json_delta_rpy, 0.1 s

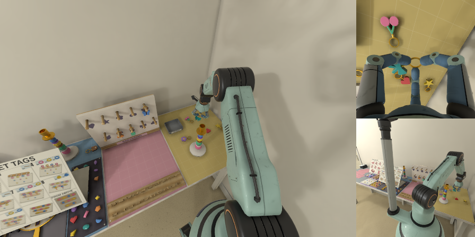R 594 -257 868, 19 -7 -98, -21 -98 3, 21, tips 0 -19 132, 16 9 132, -16 9 132. Base. Head -25 47. Camera 42 176 1562, 62 -29 -73, -42 -91 0

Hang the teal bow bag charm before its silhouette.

{"arm": {"position": {"x": -4.5, "y": 22.4, "z": 7.2}, "rotation": {"roll": -1.4, "pitch": -3.4, "yaw": 2.0}, "grip": 0.04}}
